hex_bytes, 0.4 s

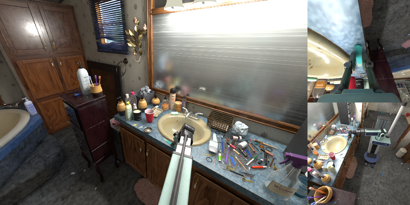R 153 730 698, -29 90 32, -74 0 -67, 17. Base. Camera 750, 0 46 89, 100 0 0

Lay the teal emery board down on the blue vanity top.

8007FB7FD800800800AA4800800800
